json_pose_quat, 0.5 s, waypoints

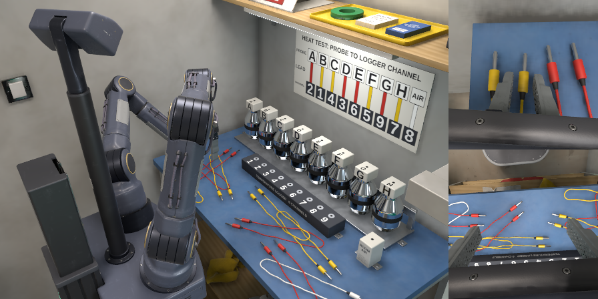R 307 33 346, 0 0 -100, 0 100 0, 110. L 403 471 27, 10 66 -74, 99 -15 0, 25. Base. Camera -215 -931 1030, 44 72 -54, 83 -55 -5
{"right": {"position": [0.307, 0.033, 0.346], "rotation": [0.001, 0.000, -1.000, 0.001], "gripper": 0.110}, "left": {"position": [0.403, 0.471, 0.027], "rotation": [0.234, -0.708, -0.607, -0.274], "gripper": 0.025}, "base": [0.000, 0.000, 0.000]}

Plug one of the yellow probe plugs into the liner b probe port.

{"right": {"rotation": [0.001, 0.000, -1.000, 0.000]}, "left": {"position": [0.403, 0.470, 0.014], "rotation": [0.233, -0.709, -0.607, -0.274]}, "base": [0.000, 0.000, 0.001]}
